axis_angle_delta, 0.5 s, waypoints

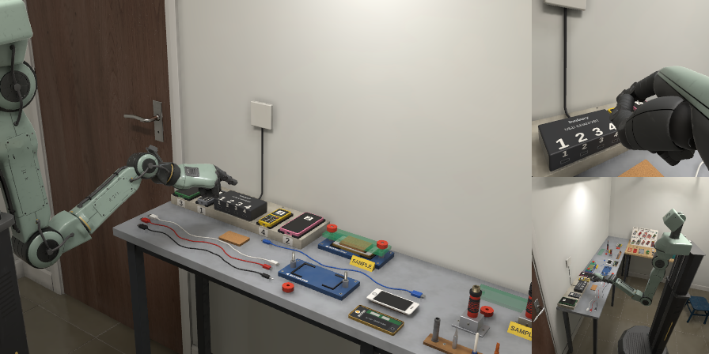R 606 -220 934, 58 -2 -82, 40 -86 31, 0, tips 41 93 113, 36 127 148, 7 48 78, -13 45 71. Base. Camera -977 -1083 1728, 85 37 -38, 40 -92 0

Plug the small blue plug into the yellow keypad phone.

position: -2.2 -9.9 -5.5; rotation: 0.60 0.65 -0.47 19.5; thumb: 0.0 0.0 0.0; index: 0.1 0.5 -0.3; middle: 0.0 0.0 0.0; ring: 0.0 0.0 0.0
base: 0.0 0.0 0.0
